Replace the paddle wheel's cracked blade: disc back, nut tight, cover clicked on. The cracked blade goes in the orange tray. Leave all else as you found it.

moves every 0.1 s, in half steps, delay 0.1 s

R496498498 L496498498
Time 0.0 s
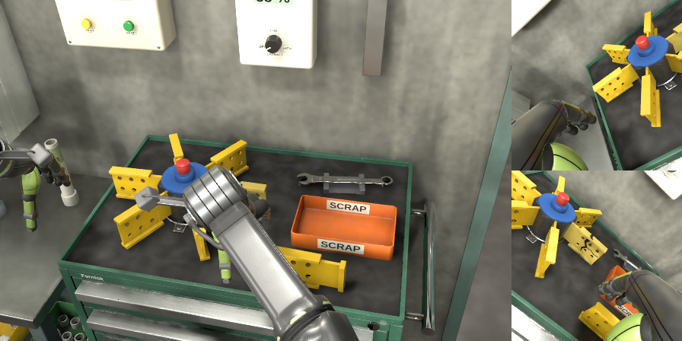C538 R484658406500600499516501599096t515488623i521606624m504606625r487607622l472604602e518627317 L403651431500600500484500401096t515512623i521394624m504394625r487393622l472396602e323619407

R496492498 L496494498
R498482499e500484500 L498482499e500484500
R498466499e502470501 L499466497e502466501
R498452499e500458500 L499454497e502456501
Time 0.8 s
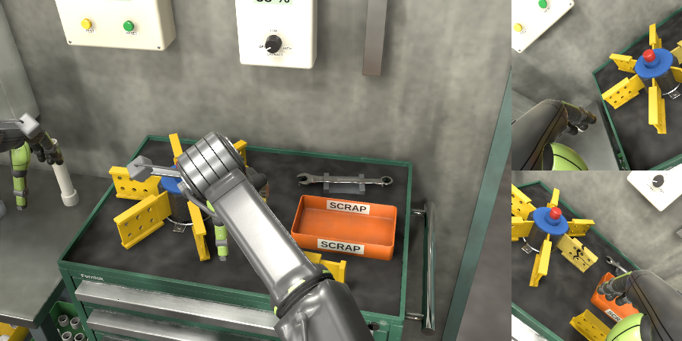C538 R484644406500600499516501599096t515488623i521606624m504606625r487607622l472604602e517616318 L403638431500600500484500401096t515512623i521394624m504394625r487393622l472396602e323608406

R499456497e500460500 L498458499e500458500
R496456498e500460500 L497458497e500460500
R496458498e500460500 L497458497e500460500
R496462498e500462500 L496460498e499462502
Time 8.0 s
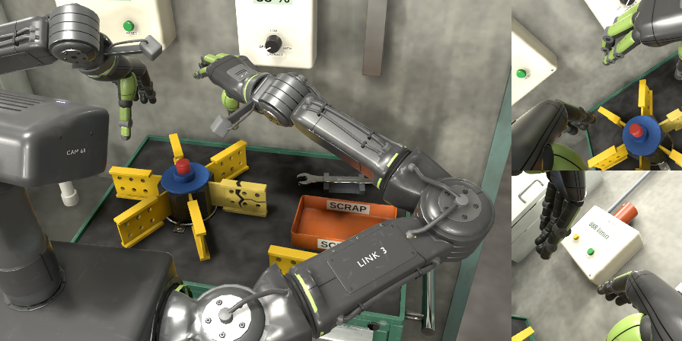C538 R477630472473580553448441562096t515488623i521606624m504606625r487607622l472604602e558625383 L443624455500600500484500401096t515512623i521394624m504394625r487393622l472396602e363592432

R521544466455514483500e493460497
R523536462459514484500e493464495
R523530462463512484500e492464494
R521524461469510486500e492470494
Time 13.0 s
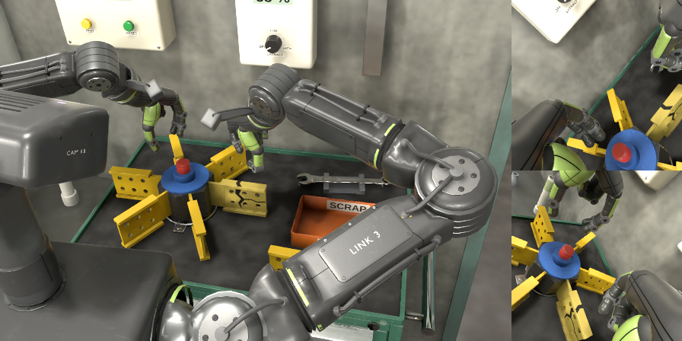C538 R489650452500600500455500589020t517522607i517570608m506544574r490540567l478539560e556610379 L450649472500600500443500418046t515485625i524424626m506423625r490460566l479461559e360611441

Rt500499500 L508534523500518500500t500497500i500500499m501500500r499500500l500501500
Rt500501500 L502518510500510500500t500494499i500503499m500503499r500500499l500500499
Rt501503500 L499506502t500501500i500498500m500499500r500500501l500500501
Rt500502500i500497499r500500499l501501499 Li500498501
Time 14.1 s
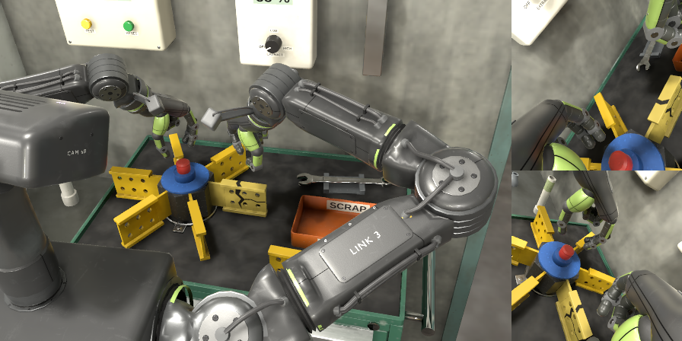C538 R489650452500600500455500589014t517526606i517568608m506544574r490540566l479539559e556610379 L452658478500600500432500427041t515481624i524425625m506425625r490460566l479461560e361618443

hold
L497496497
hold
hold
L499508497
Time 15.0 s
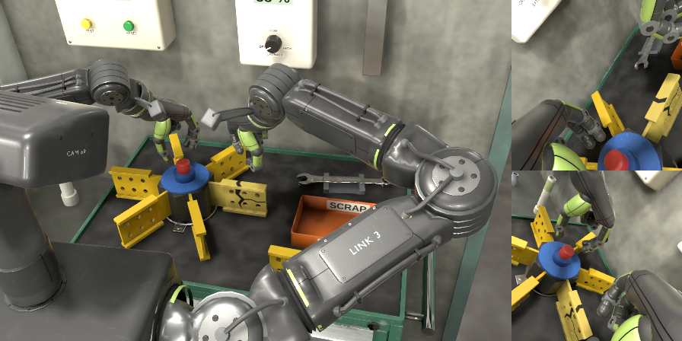C538 R489650452500600500455500589014t517526606i517568608m506544574r490540566l479539559e556610379 L453661478500600500432500427041t515481624i524425625m506425625r490460566l479461560e361620443

L499530497
L497524497
L497518497
L496510498
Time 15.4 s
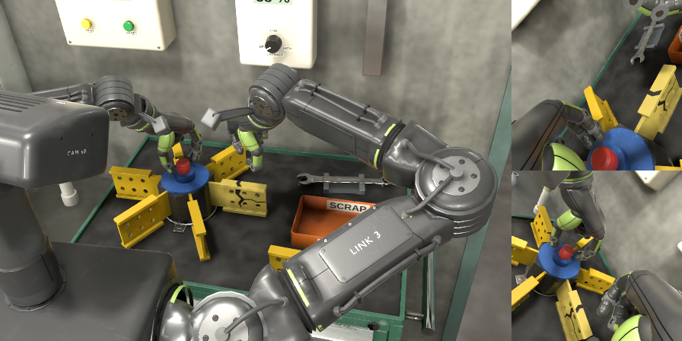C538 R489650452500600500455500589014t517526606i517568608m506544574r490540566l479539559e556610379 L453668478500600500432501427041t515481624i524425625m506425625r490460566l479461560e360624444

hold
hold
Lt500495500i500505500m500504500
hold
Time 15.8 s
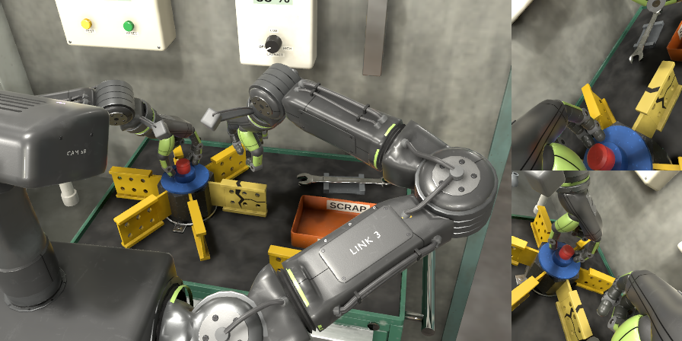C538 R489650452500600500455500589014t517526606i517568608m506544574r490540566l479539559e556610379 L453670478500600501432501427041t515481624i524425625m506425625r490460566l479461560e360624444

Li500505500m500504500
Lt500497500i500505500m500504500
Lt500497500i500505500m500504500
Lt500497500i500506500m500504500
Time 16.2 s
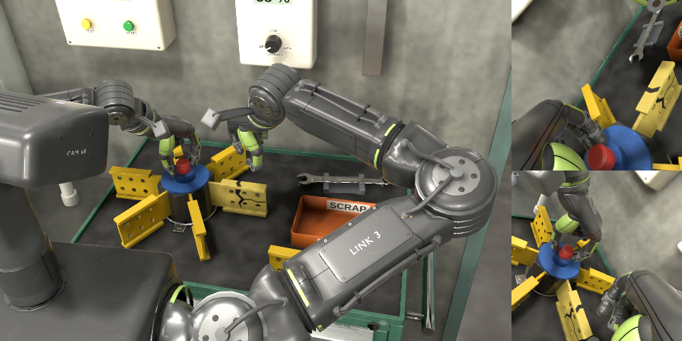C538 R489650452500600500455500589014t517526606i517568608m506544574r490540566l479539559e556610379 L453670478500600501432501427030t515476624i524431626m506431625r490460566l479461560e360624444

L499498497t500497500i500500499m500499500
R497498497 Lt500497500i500499499
Lt500496500
hold
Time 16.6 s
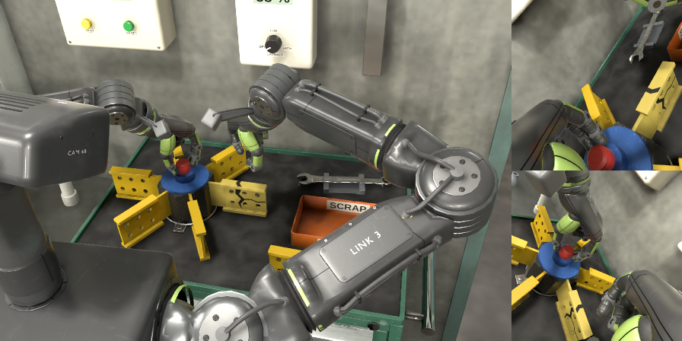C538 R489650452500600500455500589014t517526606i517568608m506544574r490540566l479539559e556610379 L453670478500600501432501427026t515472624i524432625m506430625r490460566l479461560e360624444

Lt500496500i500499500
Lt500495499i499502500m500503500r500500499l500500499
Lt501486496i499507499m500507498r500500497l501500497
Lt501484494i499508498m500508497
Lt501481494i499509498m500509497r500500497l501499497
Lt502478492i498510497m500510496r500500497l501500497
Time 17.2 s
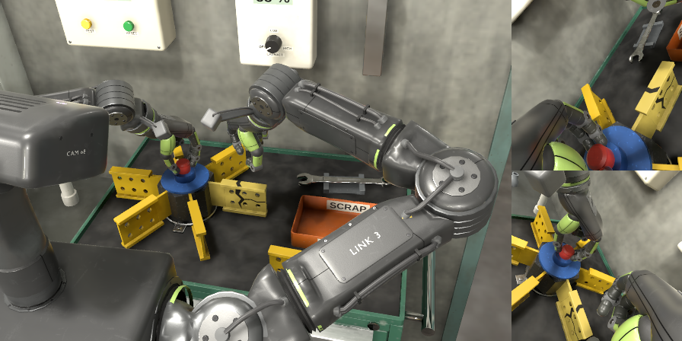C538 R489650452500600500455500589014t517526606i517568608m506544574r490540566l479539559e556610379 L453670478500600500432501427021t516469624i524433625m506432625r490460564l479461557e360625444

Lt502476491i498511497m500511496r500500497l500500498
Lt502474490i498512497m499513496r500500497l500500498
Li498513497r500500497l500500498
Lt502471488i498514496m499514495l500499498
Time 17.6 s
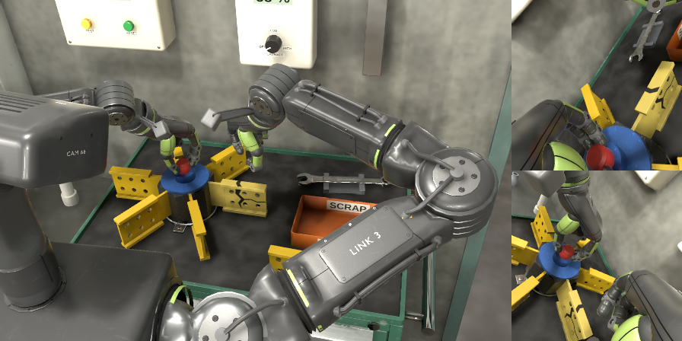C538 R489650452500600500455500589014t517526606i517568608m506544574r490540566l479539559e556610379 L453670478500600501432501427020t516469624i524434625m506432625r490460560l479460554e360625444

L496492498t503468486i498515495m500515494r500499498l500499498
L496486500t504465484i498516494m500517493r500499498
L497478501500500500500l500499499
L498472499r499499499l500499499
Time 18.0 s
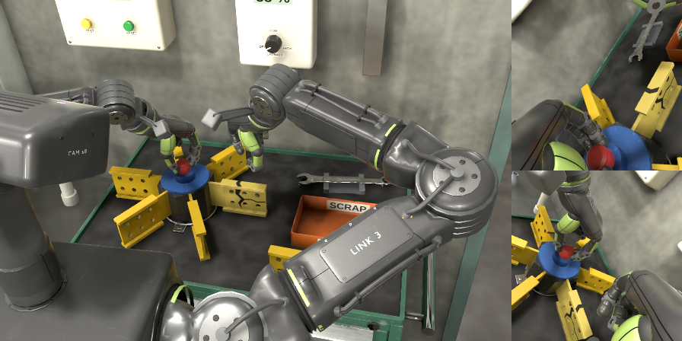C538 R489650452500600500455500589014t517526606i517568608m506544574r490540566l479539559e556610379 L453670478500600500431500427019t516468624i524434625m506433625r490459557l479459552e360624444

L497470497e505480498
L497478497
L499474497t503466484r500498499
R498498499498500499500 L499468497
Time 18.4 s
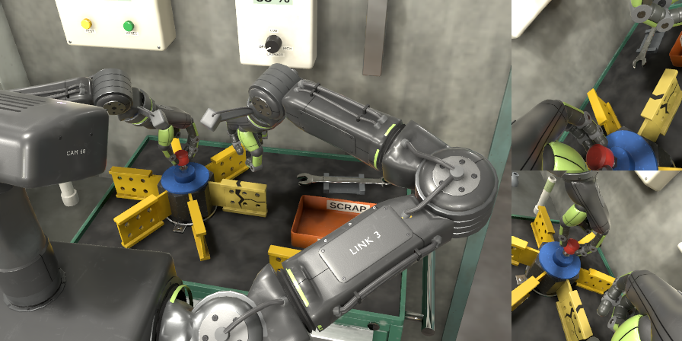C538 R489650452500600500455500589014t517526606i517568608m506544574r490540566l479539559e556610379 L453664478500600500432500427019t516468624i524434625m506433625r490458557l478458551e361621443

L499464497
L496468498
L496482498
L497492497
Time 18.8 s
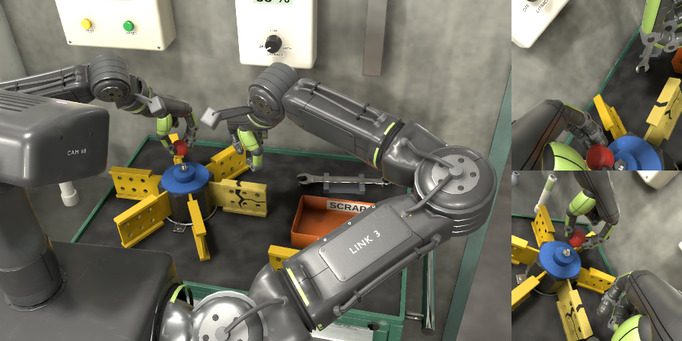C538 R489650452500600499455501589014t517526606i517568608m506544574r490540566l479539559e556610380 L453658478500600500432500427019t516468624i524434625m506433625r490457556l478458551e361618443

hold
hold
L487500494500498500500t502468485i498515495m500516493
L472502488500494500500t502472488i498513496m500515494
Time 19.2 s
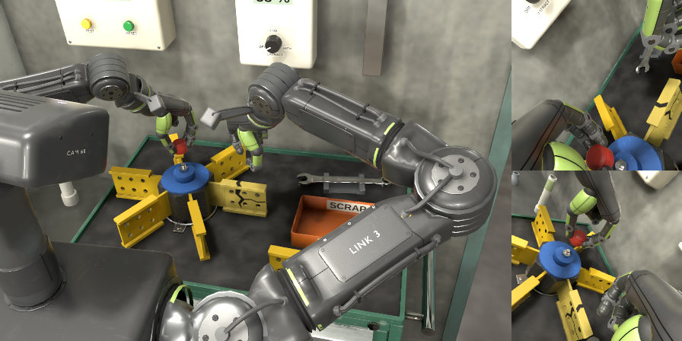C538 R489650452500600500455501589014t517526606i517568608m506544574r490540566l479539559e556610380 L453657478500600500432500427019t516468624i524434625m506432625r490457556l478458551e361618443

L449504478500488500500t501474489i498512496m500514494
L427506468500482500500t501476491i498511497m500513495
L410510461500478500500t501477491i498510497m500512495e424496469
L403512458500476500500t502478491
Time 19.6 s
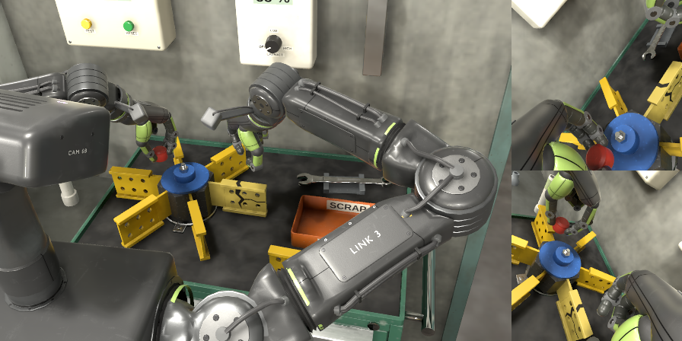C538 R489650452500600499455501589014t517526606i517568608m506544574r490540566l479539559e556610380 L441659473500600501440501420020t515468624i524434625m506432625r490457556l478458551e352618440

L403514458500476500500t502478492i498510497
L406522459497476501500t502479492
L419542465497480501500m500511496
L437568470499484502500t501479493i498509497
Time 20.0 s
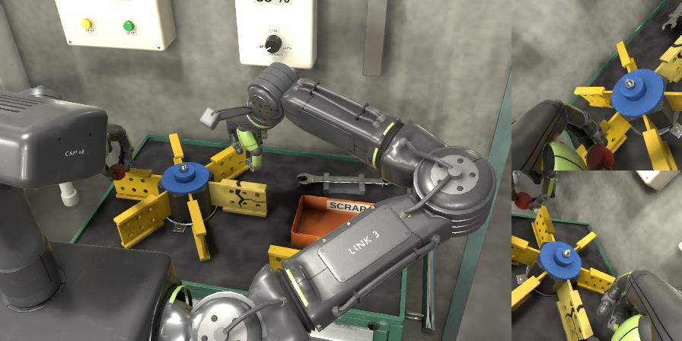C538 R489650452500600500455501589014t517526606i517568608m506544574r490540566l479539559e556610380 L421663464501600501455501411020t515468624i524434625m506432625r490457556l478458551e335620431

R494500504500506500500 L464588482499490502500
R485502509502514501500 L485598494500496500500e488542497
R476504516503524499500 L496594498
R467504521500532500500 L499584497
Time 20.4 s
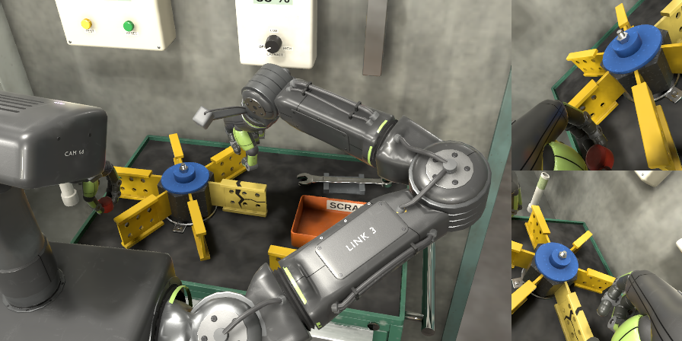C538 R487651454500600500462500592014t517526606i517568608m506544574r490540566l479539559e555609381 L414683461500600500460500408020t515469624i523434625m506432625r490457556l478458551e327629427

R462506523500534500500 L501562498
R462506523500534500500e456466542 L501540498
R463506521502536501500 L499526497
R464504522502536501500 L499518497t501484495i499507498m500508497
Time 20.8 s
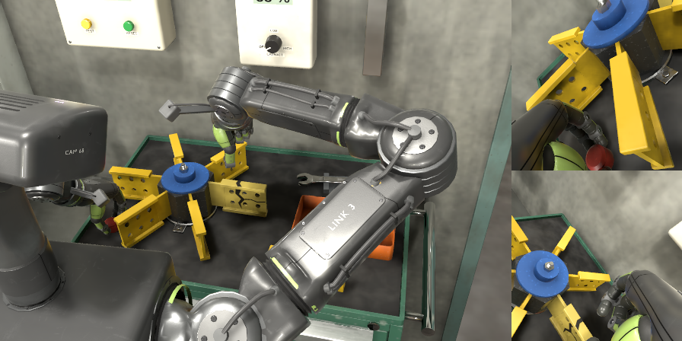C538 R479652459501600500486501599014t517526606i517568608m506544574r490540566l479539559e547603390 L414695461500600500460500408020t515469624i523434625m506432625r490457556l478458551e328636428

R464504522500536500500 Lt500495498i500502499m500503499
R464506524500536500500 L501502498t500501500i500499500m500499500
R464508524502534501500 Lt500503500i500497500m500497500
R466506524502534501500 Lt500504500i500495500m500495500
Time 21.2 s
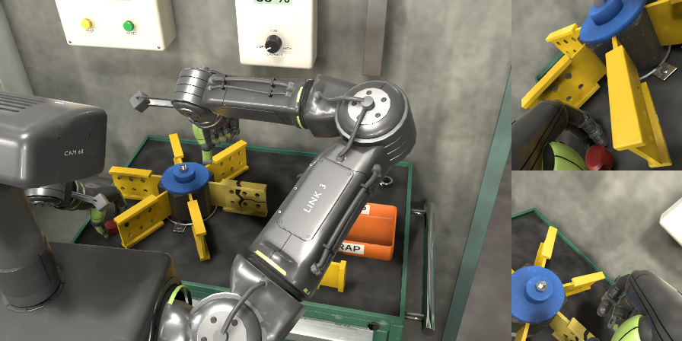C538 R471654464501600500513500599014t517526606i517568608m506544574r490540566l479539559e535597399 L414697461500600501460501408023t515471624i524433625m506431625r490457556l478458551e328637428

R466506522500536500500e434484537 Lt500512500i500490500m500490500r500502503l500501501
R465506520500536500500e430486535 Lt500510500i500494500m500494500l501502505
R464506522502534501500e431494533 Lt501508500m500499500r500502507l500501504
R464506522502534501500 Lr500500504l500501503
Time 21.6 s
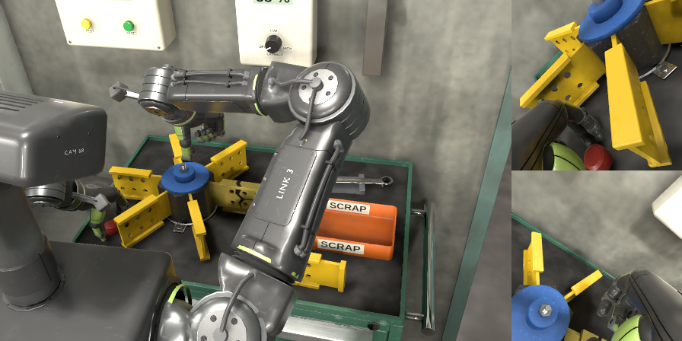C538 R464656470501600500539500592014t517526606i517568608m506544574r490540566l479539559e521594407 L414697461500600500460500408042t514481624i524424625m506423625r490459559l478460554e328637428

R466506522500534500500 L501488498t500501500r500500503l500500502
R468506523500534500500 L501476498r500500502
R470516520500532500500e463508515 L501464498t500499500r500500502l501500502e500476500
R474524515502528501500e444516524 L503454499r500500502
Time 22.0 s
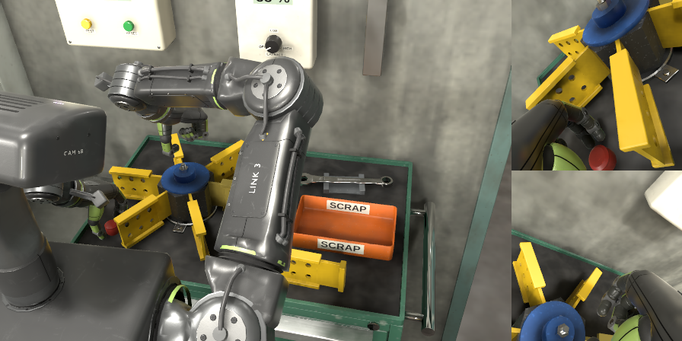C538 R456658476501600500561500579014t517526606i517568608m506544574r490540566l479539559e506595414 L414694461500600500460500408043t515483624i524424625m506425625r490459563l478460557e327636428

R486526507500516500500 L503458499r500500502l500500502
R497524501 L502472496
R503512497 L502484496r500501501l500500501
hold
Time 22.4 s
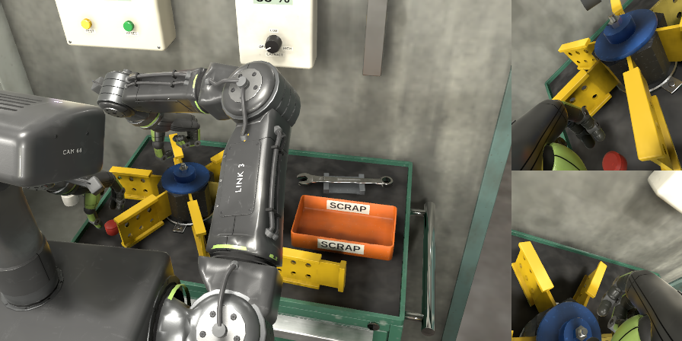C538 R453663477501600500568500573014t517526606i517568608m506544574r490540566l479539559e499598417 L414687461500600500460501408042t515482624i524424625m506425625r490459566l478460559e327632428

R502498496
hold
L501498498
hold
R505498498 L504498500
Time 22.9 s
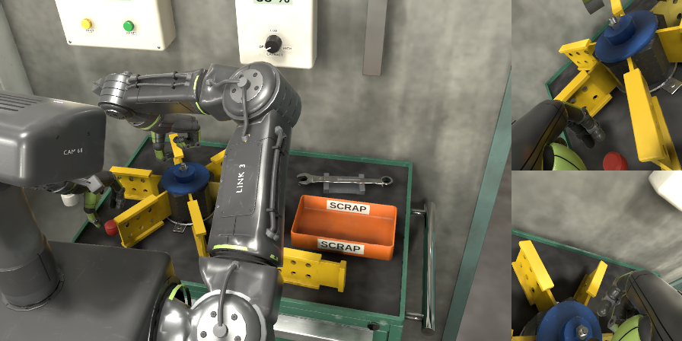C538 R453663477501600500568500573014t517526606i517568608m506544574r490540566l479539559e499598418 L414687461500600500460501408042t515482624i524424625m506425625r490460566l478461559e327632427

hold
R505498498 L505498498
R503498497
hold
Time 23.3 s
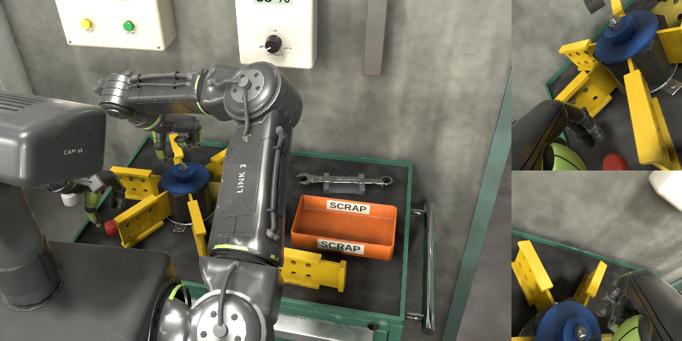C538 R454663477501600500568500573014t517526606i517568608m506544574r490540566l479539559e499598418 L414687462500600500460501408042t515482624i524424625m506425625r490460566l478461559e328632428

hold
R503510497
R503524497
R505540498
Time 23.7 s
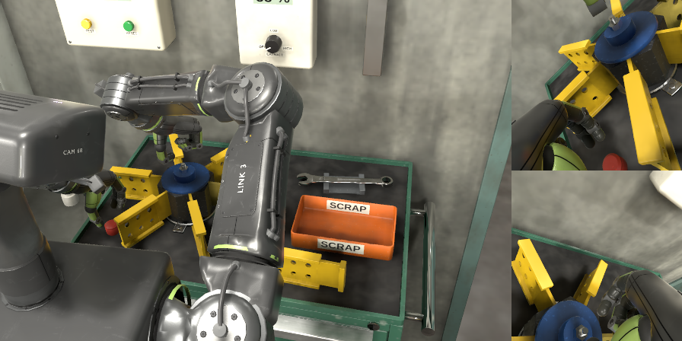C538 R454665477501600500568500573014t517526606i517568608m506544574r490540566l479539559e499599418 L414687462500600500460501408042t515482624i524424625m506425625r490460566l478461559e328632428

R505546498
R503538497
R502522496501500503500
R502508496
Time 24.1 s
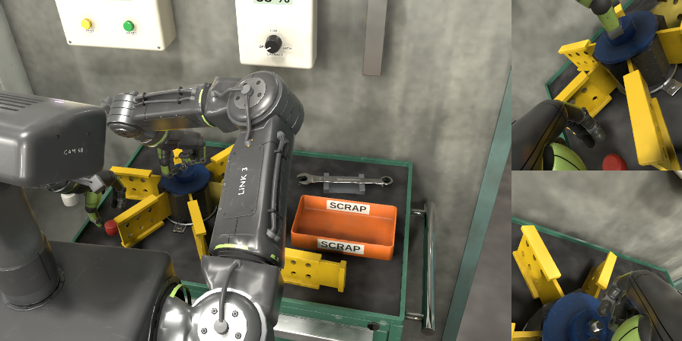C538 R454674477501600500568500573014t517526606i517568608m506544574r490540566l479539559e500603420 L414687462500600500460501408042t515482624i524424625m506425625r490460566l478461559e328632428

Re494498499
hold
Rt500505500i500495500
hold
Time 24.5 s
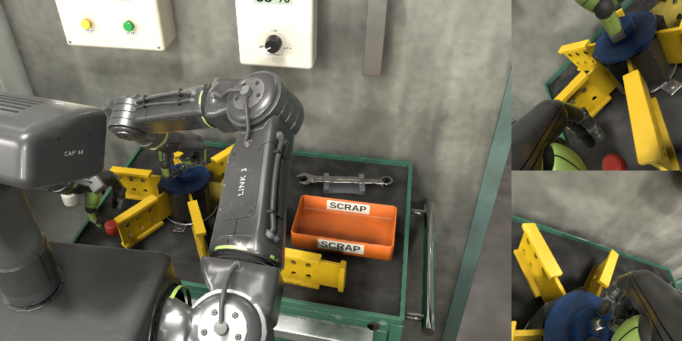C538 R454675477500600500568500573014t517527606i517568608m506544574r490540566l479539559e500603420 L414687462500600500460501408042t515482624i524424625m506425625r490460566l478461559e328632428

Ri500495500
Ri501495500
Ri501495500
Rt500502500i500500499
Rt501503500i500501499
